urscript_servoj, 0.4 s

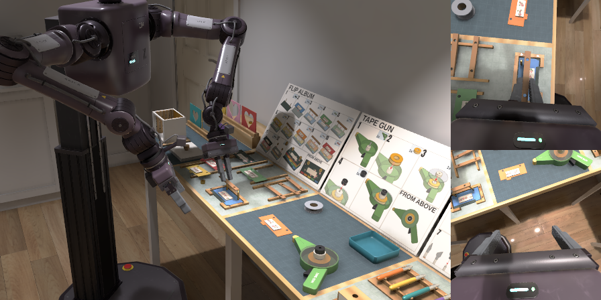R joints 21 95 -52 122 -30 -8 -100, 420 -333 145, 44 25 -86, 50 -86 0, 110. L joints 85 23 -127 105 -25 -28 -67, 441 -12 66, 35 -36 -87, -71 -70 0, 13. Torso joints 818. Camera 899 -1435 771, -29 88 -38, 95 31 0
servoj([0.3633, 1.6625, -0.9155, 2.1240, -0.5158, -0.1372, -1.7486]) # right
rq_move(0) # right
servoj([1.4859, 0.4091, -2.2144, 1.8383, -0.4307, -0.4947, -1.1680]) # left
rq_move(224) # left
set_torso([0.818])

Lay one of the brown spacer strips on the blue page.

servoj([0.3630, 1.6624, -0.9158, 2.1242, -0.5154, -0.1381, -1.7489]) # right
servoj([1.4848, 0.4158, -2.2178, 1.8279, -0.4218, -0.4823, -1.1801]) # left
rq_move(231) # left
